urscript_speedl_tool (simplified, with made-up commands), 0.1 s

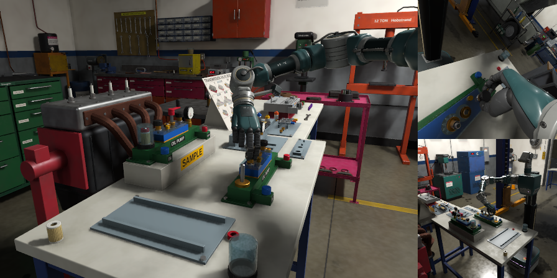R 117 286 811, 1 100 0, 3 0 -100, 22, tips 14 26 124, 24 62 125, 6 62 126, -10 43 56, -22 42 51. Base. Camera 392, 0 28 96, 100 1 0

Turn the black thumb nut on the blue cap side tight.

speedl(in_tool([0.000, 0.000, 0.000, 0.00, 0.01, 1.84]), a=5)
rq_move(238)
set_thumb([0.000, 0.000, 0.000])
set_index([0.000, 0.000, 0.000])
set_middle([0.000, 0.000, 0.000])
set_ring([0.000, 0.000, 0.000])
set_little([0.000, 0.000, 0.000])
set_base([0.000, 0.000, 0.00])
